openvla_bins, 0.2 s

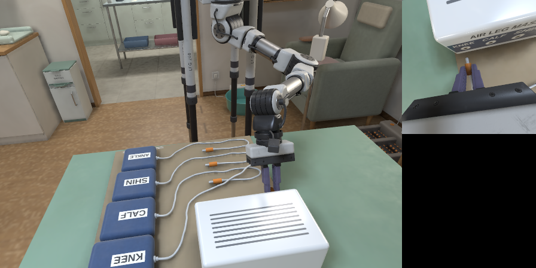R 184 142 668, 10 98 15, -99 12 -9, 14. Base. Camera 574, -6 -82 -57

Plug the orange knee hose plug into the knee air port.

128 130 125 128 128 128 0 128 128 128
